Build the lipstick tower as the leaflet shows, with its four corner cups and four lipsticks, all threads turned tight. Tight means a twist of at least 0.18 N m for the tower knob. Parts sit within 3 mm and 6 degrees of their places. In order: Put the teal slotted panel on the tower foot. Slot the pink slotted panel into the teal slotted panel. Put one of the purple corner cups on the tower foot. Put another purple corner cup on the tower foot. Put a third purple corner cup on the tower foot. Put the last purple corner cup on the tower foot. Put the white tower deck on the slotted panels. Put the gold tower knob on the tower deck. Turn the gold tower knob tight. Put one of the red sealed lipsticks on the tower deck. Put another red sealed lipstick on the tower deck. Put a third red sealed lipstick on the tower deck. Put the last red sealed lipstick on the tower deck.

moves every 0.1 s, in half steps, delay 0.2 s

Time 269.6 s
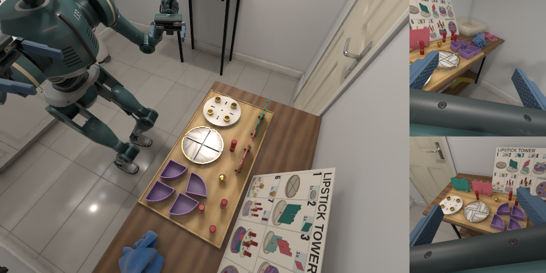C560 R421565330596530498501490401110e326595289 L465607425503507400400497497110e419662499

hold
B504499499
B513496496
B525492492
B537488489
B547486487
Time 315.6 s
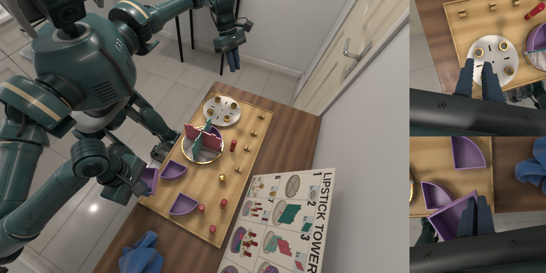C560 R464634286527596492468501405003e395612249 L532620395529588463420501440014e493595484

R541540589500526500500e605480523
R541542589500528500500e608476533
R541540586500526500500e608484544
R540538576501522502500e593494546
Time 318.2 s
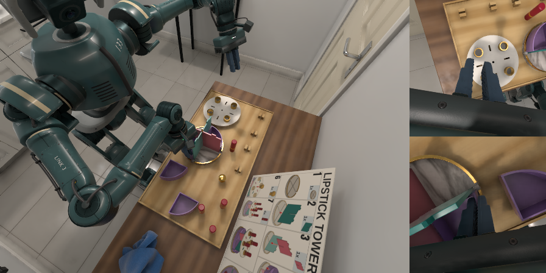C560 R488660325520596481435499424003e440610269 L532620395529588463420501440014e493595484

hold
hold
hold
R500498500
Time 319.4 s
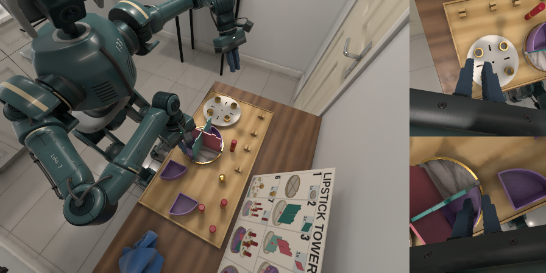C560 R487650326521596481435499424014e441605269 L532620395529588463420501440014e493595484

hold
R500500500
R499500498500498500500
R485502489503496503500
R469504477504492507500
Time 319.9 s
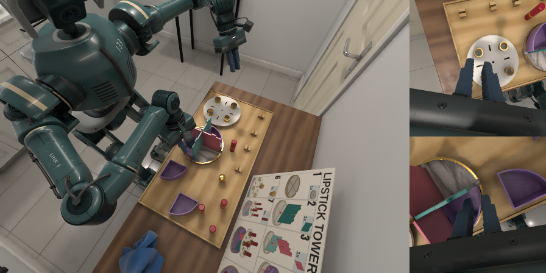C560 R487649326520596481435499424014e441603269 L532620395529588463420501440014e493596484

R450504461505486512500
R434506449508482515500
R426510437509480519500
R427510426510476523500
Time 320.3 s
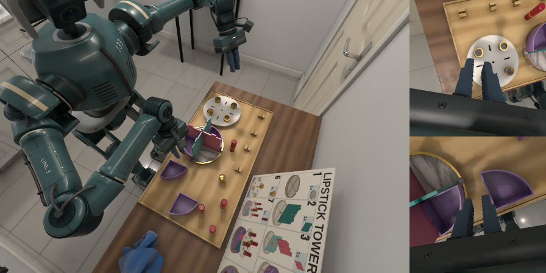C560 R479649320516598485441497419014e435603263 L532620395529588463420501440014e493596484

R445510416511474525500
R465510408512472526500
R496510405511470528500
R522508406510470526500
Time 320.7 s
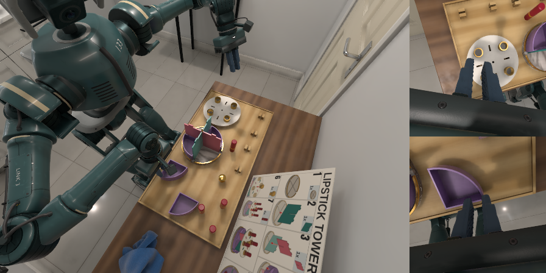C560 R465652300498600496460495408014e410604251 L532620395529588463420501440014e493596484

R543508415510474523500
R556506424510478521500
R555506436506480516500
R549504449503484513500e547482517
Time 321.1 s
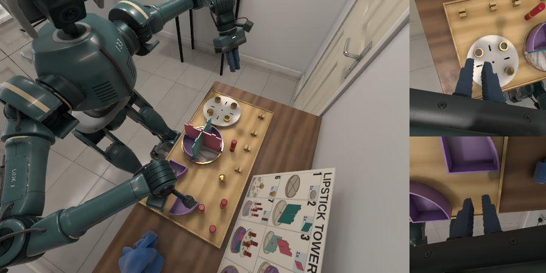C560 R471653283482598502478498403014e411604251 L532620395529588463420501440014e493596484

R535502464502488509500e536474514
R524500476501492504500e525482510
R512502489
hold
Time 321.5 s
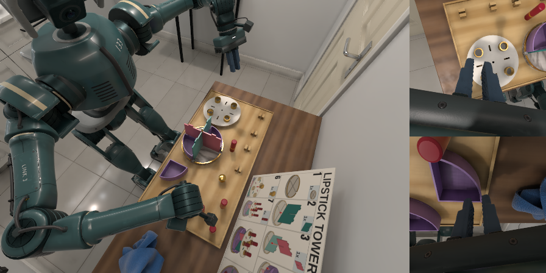C560 R480654273473596503488500401014e421601255 L532620395529588463420501440014e493595484

hold
R500500500500500500500
hold
R500502500
R498512501
R493524501
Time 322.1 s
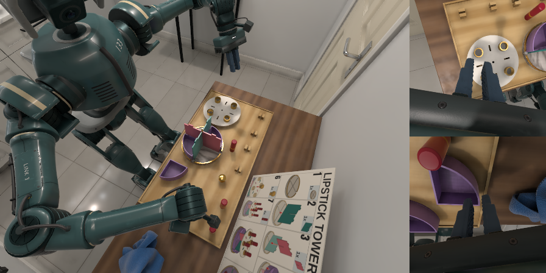C560 R481654273472596503489500401014e422601255 L532620395529588463420501440014e493596484

R489534502
R489536502
R490532501
R494522500
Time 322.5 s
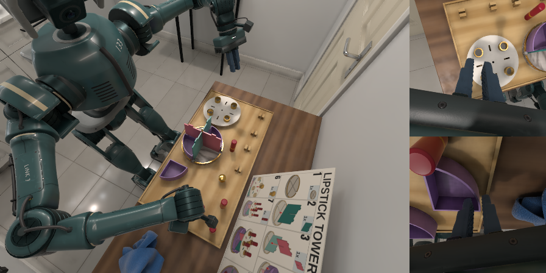C560 R480660273472596503489500401014e421603255 L532620395529588463420501440014e493596484

R497510500
R498504501
hold
R500500500500500500486
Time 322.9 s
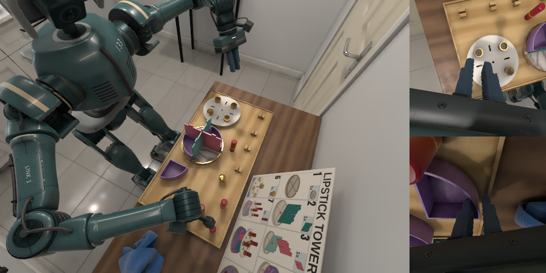C560 R478664273472596503489500401014e420605255 L532620395529588463420501440014e493596484

hold
hold
hold
hold
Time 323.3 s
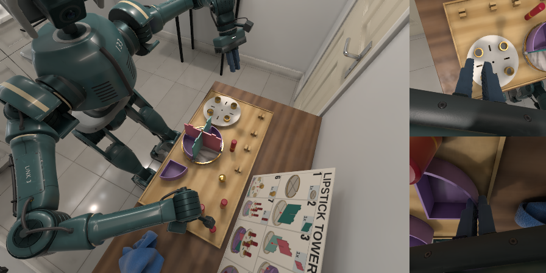C560 R478664273472596503489500401004e420605255 L532620395529588463420501440014e493596484

hold
R501482502
R501460502
R504434505
R506416510e510446502 Le500502500
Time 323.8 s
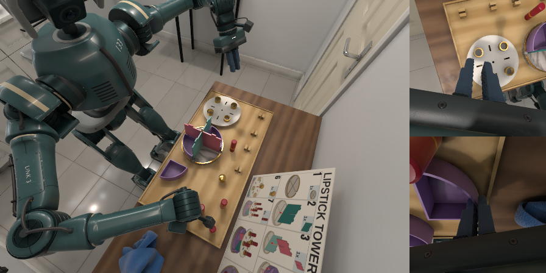C560 R479663273472596503489500401004e420604255 L532620395529588463420501440014e493596484

R515410527501500502500e519424510
R525414544e531420521
R537444566501500502500e548448530 Le496494501
R546474582e560478538
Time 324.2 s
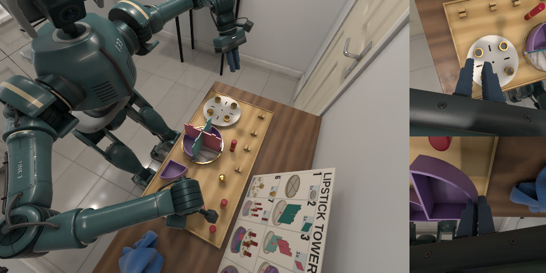C560 R480646276472596503489500401004e422594255 L532620395529588463420501440014e493596484

R548506588503500500500e562500541
R548524588
R541536584503500500500
R533538577
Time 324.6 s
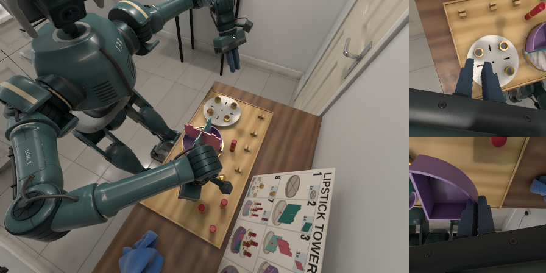C560 R490640295471596504489501401004e437588266 L532620395529588463420501440014e493595484

R527538567
R519536555502500499500
R510538547
R504538541
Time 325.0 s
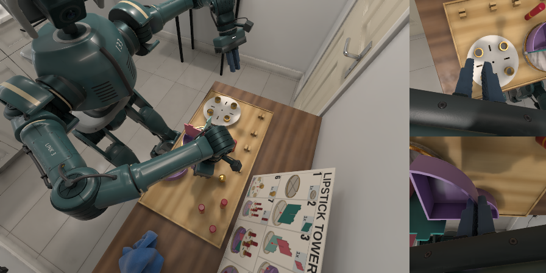C560 R496647309471595505489502401004e445591272 L532620395529588463420501440014e493595484

R501532534
R499524523
R498514510
hold
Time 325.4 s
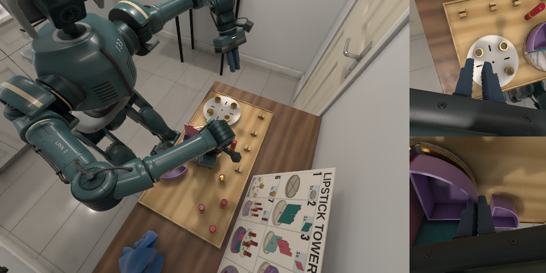C560 R498655319471596505489502401004e449595277 L532620395529588463420501440014e493595484

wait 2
R500500500
R500502503500502500500
R497504505498504501500
R497506505
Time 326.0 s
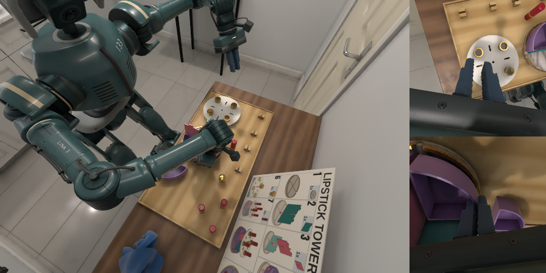C560 R497657320471596505489502401004e449596277 L532620395529588463420501440014e493595484

R498508504
R500508503
R500508500
R502508499
